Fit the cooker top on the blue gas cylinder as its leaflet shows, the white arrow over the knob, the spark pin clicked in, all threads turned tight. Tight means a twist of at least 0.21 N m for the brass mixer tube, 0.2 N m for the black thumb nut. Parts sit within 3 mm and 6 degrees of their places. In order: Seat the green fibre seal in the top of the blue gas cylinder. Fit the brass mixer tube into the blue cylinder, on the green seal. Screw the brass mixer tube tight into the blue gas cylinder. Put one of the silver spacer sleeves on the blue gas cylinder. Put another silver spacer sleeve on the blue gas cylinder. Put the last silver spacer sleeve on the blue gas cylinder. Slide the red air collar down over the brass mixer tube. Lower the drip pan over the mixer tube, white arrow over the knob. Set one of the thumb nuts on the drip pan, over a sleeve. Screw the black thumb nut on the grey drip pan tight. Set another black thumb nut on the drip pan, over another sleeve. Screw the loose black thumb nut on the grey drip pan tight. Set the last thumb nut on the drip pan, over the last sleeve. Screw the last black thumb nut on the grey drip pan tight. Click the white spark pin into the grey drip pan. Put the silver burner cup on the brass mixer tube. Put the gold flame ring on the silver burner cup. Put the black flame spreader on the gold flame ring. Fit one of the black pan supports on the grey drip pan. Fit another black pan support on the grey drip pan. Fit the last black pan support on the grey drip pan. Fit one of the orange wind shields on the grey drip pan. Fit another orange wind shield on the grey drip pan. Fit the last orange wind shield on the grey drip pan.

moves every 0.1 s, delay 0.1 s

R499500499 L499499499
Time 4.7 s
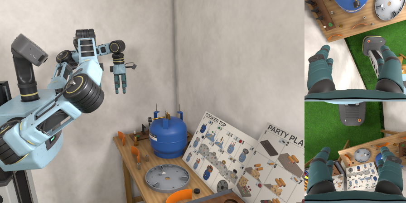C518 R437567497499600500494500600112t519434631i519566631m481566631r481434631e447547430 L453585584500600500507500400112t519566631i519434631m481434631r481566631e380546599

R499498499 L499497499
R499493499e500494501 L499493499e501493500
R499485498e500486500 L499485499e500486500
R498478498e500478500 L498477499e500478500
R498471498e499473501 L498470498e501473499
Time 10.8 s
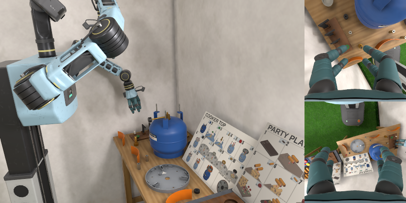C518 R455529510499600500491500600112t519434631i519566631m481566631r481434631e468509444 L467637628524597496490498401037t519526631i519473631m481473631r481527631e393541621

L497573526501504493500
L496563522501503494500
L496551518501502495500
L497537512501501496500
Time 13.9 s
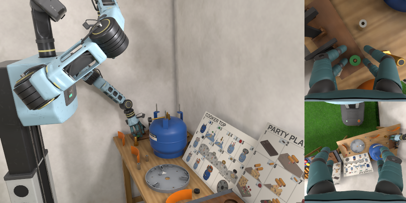C518 R455529511499600500491500600112t519434631i519566631m481566631r481434631e468509444 L468680638534594495484500401038t519527631i519473631m481473631r481527631e404571615

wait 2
Lm500504500r500497501
hold
Lm500504500r500497501
Lm500504500r500496500
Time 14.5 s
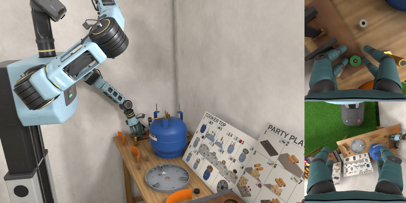C518 R455529511499600500491500600112t519434631i519566631m481566631r481434631e468509444 L468680638534594495484500401038t519527631i519473631m481475631r481525632e404571615

Lm500504500r500495500
Lm500504500r500495500
Lm500504500r500495500
Lm500504500r500494499
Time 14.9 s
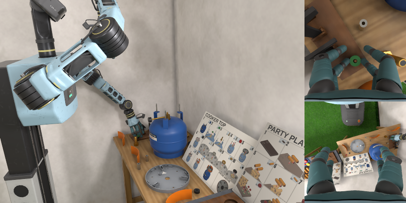C518 R455529511499600500491500600112t519434631i519566631m481566631r481434631e468509444 L468680638534594495484500401038t519527631i519473631m481479632r481521632e404571615

Lm500504500
Lm500505500
Lm500505499
hold
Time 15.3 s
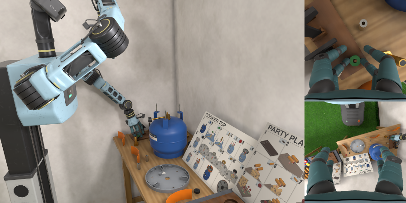C518 R455529511499600500491500600112t519434631i519566631m481566631r481434631e468509444 L468680638534594495484500401038t519527631i519473631m481479632r481520632e404571615

hold
L499492499
L499483499500501500500
L499473499500502500500
L499466499500503500500
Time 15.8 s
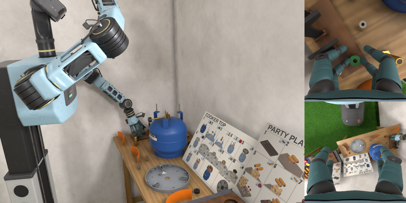C518 R455529511499600500491500600112t519434631i519566631m481566631r481434631e468509444 L468676638534594495483500401038t519527631i519473631m481479632r481520632e402568617

L500455499500505500500
L501445498500507500500
L504434495500509500500
L507428491499510500500
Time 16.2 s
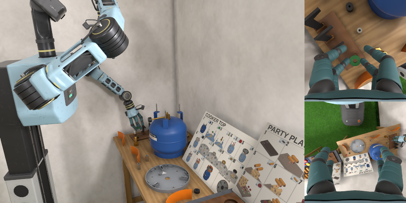C518 R455529511499600500491500600112t519434631i519566631m481566631r481434631e468509444 L468659638534594493477501403038t519527631i519473631m481479632r481520632e398555620

L513425485499510500500
L518425479499510500500
L525429473499510500500
L530433468499511500500
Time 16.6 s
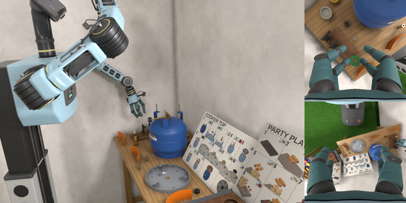C518 R455529511499600500491500600112t519434631i519566631m481566631r481434631e468509444 L474635632533594489466501406038t519527631i519473631m481479632r481520632e394541621

L536439463500511500500
L540444459500511500500
L543449455500511500500
L545453453500510500500
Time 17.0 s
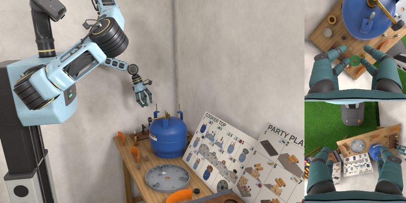C518 R455529511499600500491500600112t519434631i519566631m481566631r481434631e468509444 L485619622531594486456501410038t519527631i519473631m481479632r481520632e395541621

L547457451499510500500e540541494
L548463450500510500500
L548476450500510500500
L546492452500510499500
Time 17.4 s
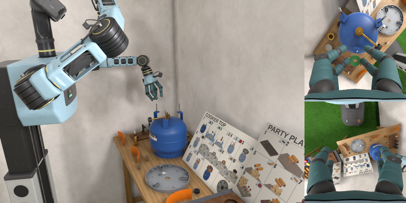C518 R455529511499600500491500600112t519434631i519566631m481566631r481434631e468509444 L503604605528594481445500417038t519527631i519473631m481479632r481520632e411557618

L535512462500508499500
L523526474500507499500
L511530486500505499500
L503526493500504499500
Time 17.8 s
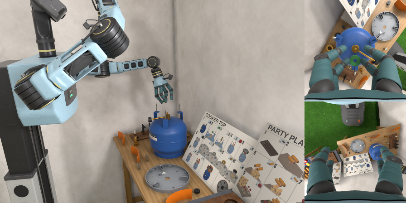C518 R456529510499600500491500600112t519434631i519566631m481566631r481434631e467509444 L514610595526594479438500422038t519527631i519473631m481479632r481520632e422564613

L500516497
hold
hold
hold
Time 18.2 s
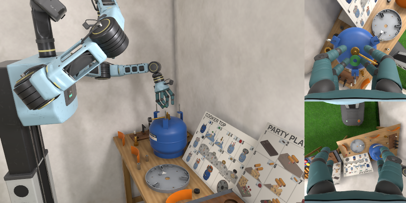C518 R455529511499600500491500600112t519434631i519566631m481566631r481434631e467509444 L514615594527594478436500423038t519527631i519473631m481479632r481520632e423566613

hold
hold
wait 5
L499491499
L499486499
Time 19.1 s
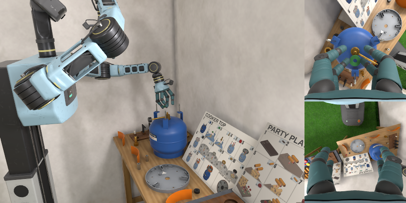C518 R455529511499600500491500600112t519434631i519566631m481566631r481434631e468509444 L514615594527594478436500423038t519527631i519473631m481479632r481520632e423566613

L499492499
L499505499
L499510499
hold
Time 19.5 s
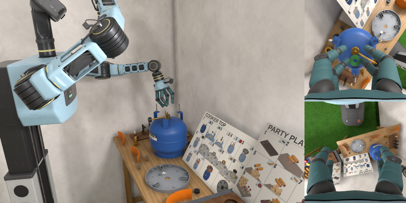C518 R455529510499600500491500600112t519434631i519566631m481566631r481434631e468509444 L514613594527594478436500423038t519527631i519473631m481479632r481520632e423565613

hold
hold
hold
hold
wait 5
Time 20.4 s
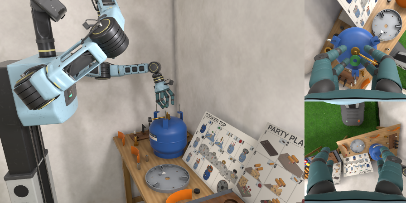C518 R455529511499600500491500600112t519434631i519566631m481566631r481434631e468509444 L514615595527594478436500423038t519527631i519473631m481479632r481520632e423566612

L500502497
L502505495
L504509494
L505511493501500501500
L505513493
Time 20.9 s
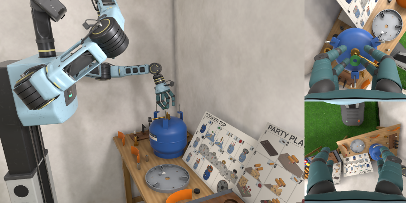C518 R455529511499600500491500600112t519434631i519566631m481566631r481434631e468509444 L515617593526594478436500423038t519527631i519473631m481479632r481520632e424567611

L504514494
L502513496
L500510497
L499507498
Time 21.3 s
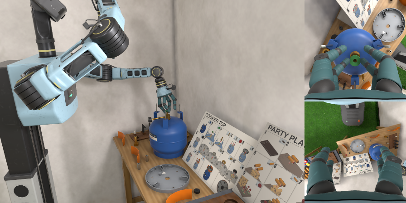C518 R455529511499600500491500600112t519434631i519566631m481566631r481434631e468509444 L517622592526594479436500423038t519527631i519473631m481479632r481520632e426569610

L499504499
L499503499
L499502499
hold
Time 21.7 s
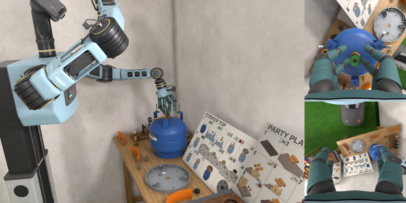C518 R455529510499600500491500600112t519434631i519566631m481566631r481434631e468509444 L517623592526594479436500423038t519527631i519473631m481479632r481520632e426570610

L499501499
hold
hold
Lm500495500r500504500
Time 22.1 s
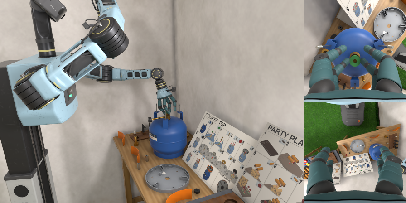C518 R455529511499600500491500600112t519434631i519566631m481566631r481434631e468509444 L517623592526594479436500423038t519527631i519473631m481479632r481520632e426570610

hold
hold
Lr500504500
Lm500499499r500502499
Lm500500499
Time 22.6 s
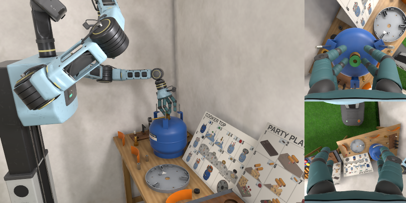C518 R455529511499600500491500600112t519434631i519566631m481566631r481434631e468509444 L517624592526594479436500423038t519527631i519473631m481475632r481525632e426570610

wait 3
L499495499m500498500r500502500
L499490499
L499486499
L499485499
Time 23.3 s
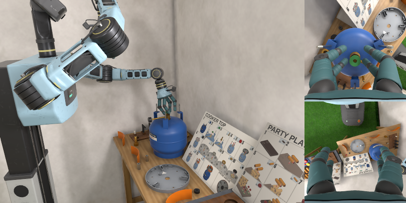C518 R455529511499600500491500600112t519434631i519566631m481566631r481434631e468509444 L517623592526594479436500423038t519527631i519473631m481474631r481526631e426570610

L499489499
hold
hold
hold
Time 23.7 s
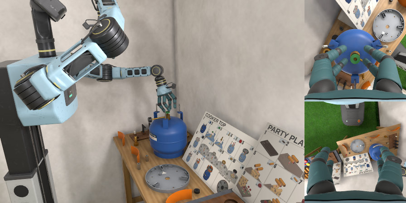C518 R455529511499600500491500600112t519434631i519566631m481566631r481434631e468509444 L517619592526594479436500423038t519527631i519473631m481473631r481527631e426569610

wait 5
Lt500488500i500512500m500513500r500488500
L498500499
Lt500492500i500511500m500508500r500489500
Lt500496498i500506498m500507498r500494498
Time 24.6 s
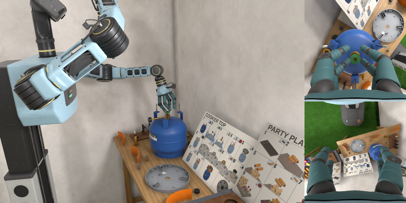C518 R455529511499600500491500600112t519434631i519566631m481566631r481434631e468509444 L517619592526594479436500423019t519517631i519482631m481483632r481518631e426569610

Lt500498500i500503500m500502500r500498500
Lt500495498i500505498m500508497r500494498
Lt500492497i500511496m500513495r500488496
Lt500501500i500499500m500499500r500501500
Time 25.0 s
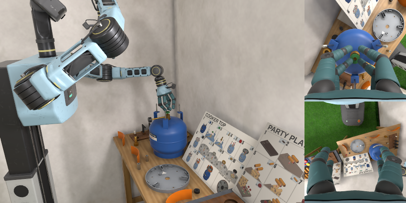C518 R455529511499600500491500600112t519434631i519566631m481566631r481434631e468509444 L516619592526594479436500423007t519512629i519489629m481490629r481510629e426569610

Lt500503502i500497502r500504502
Lm500493503
hold
hold
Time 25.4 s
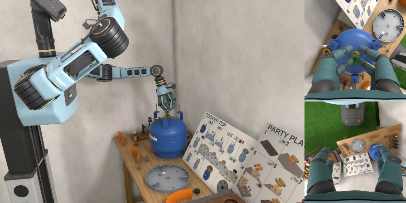C518 R455529511499600500491500600112t519434631i519566631m481566631r481434631e468509444 L516619592526594479436500423012t519515631i519486631m481486631r481514631e426569610

L499501499
L499502499
L499504499
L499505499
L499505499
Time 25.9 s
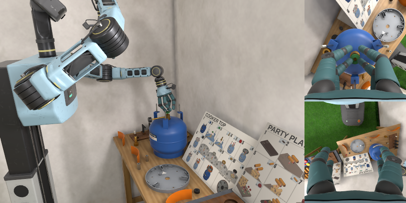C518 R455529511499600500491500600112t519434631i519566631m481566631r481434631e468509444 L516621592526594479436500423013t519515631i519486631m481486631r481514631e426569610

L499504499
L499504499
L499505499
L500505499r500501500
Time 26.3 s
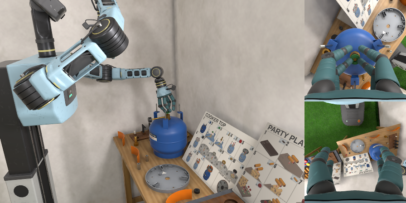C518 R455529510499600500491500600112t519434631i519566631m481566631r481434631e468509444 L516621592526594479436500423013t519515631i519486631m481486631r481514631e426569610

L499505499
L499504499
L499504499
L499505499
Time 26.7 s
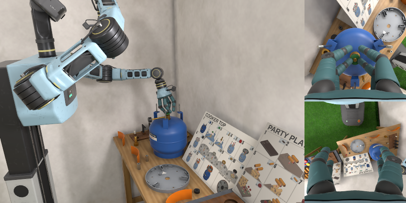C518 R455529511499600500491500600112t519434631i519566631m481566631r481434631e468509444 L517623592526594479436500423013t519515631i519486631m481486631r481514631e426570610

L499505499
L499505499
L499505499
hold
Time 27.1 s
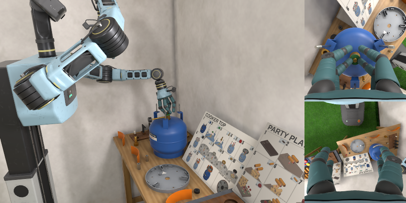C518 R455529511499600500491500600112t519434631i519566631m481566631r481434631e468509444 L517624592526594479436500423013t519515631i519486631m481486631r481514631e426570609

hold
L499500499m500499500
L499496499
L499494499
L499494499
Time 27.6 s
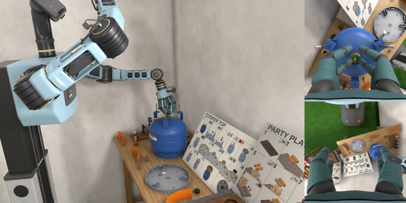C518 R455529510499600500491500600112t519434631i519566631m481566631r481434631e468509444 L517624592526594479436500423013t519515631i519486631m481486631r481514631e426570609

hold
hold
hold
hold
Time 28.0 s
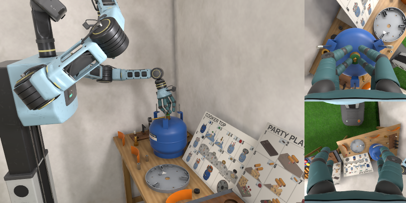C518 R455529511499600500491500600112t519434631i519566631m481566631r481434631e467509444 L517623592526594479436500423013t519515631i519486631m481485631r481514631e426570610

hold
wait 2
Lt500506500i500494500m500495500r500506500
Lt500514500i500485500m500486500r500515500
hold
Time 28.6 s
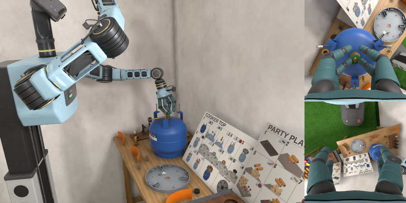C518 R455529511499600500491500600112t519434631i519566631m481566631r481434631e468509444 L517623592526594479436500423018t519517631i519484631m481483631r481517631e426570610

L499497499m500490500
L499491499r500504500
L499483499500499500500
L496474499501496501500e500488505
